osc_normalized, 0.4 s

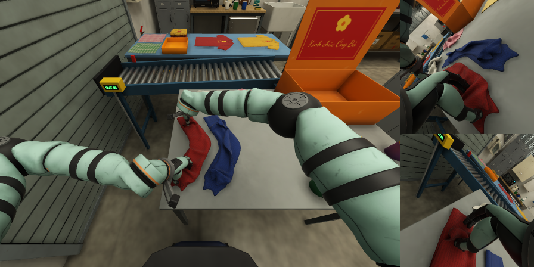R 669 63 17, 0 0 -100, 98 18 0, 35, tips 13 16 104, 18 63 105, 4 63 105. L 404 62 16, 0 0 -100, -85 53 0, 50, tips 13 -8 104, 18 -71 105, 3 -69 105. Base. Head 0 36. Camera 214 1 471, 64 0 -77, 0 -100 0

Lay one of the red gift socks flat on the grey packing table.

[0.033, 0.004, 0.004, 0.000, 0.000, 0.000, 0.13, -0.003, 0.039, 0.014, 0.001, -0.009, 0.003, 0.000, 0.000, 0.000, -0.028, 0.018, -0.004, 0.000, 0.000, 0.000, -0.35, 0.001, -0.016, 0.007, 0.007, 0.040, 0.013, 0.001, -0.009, -0.001, 0.000, 0.000, 0.000, 0.000, 0.000]
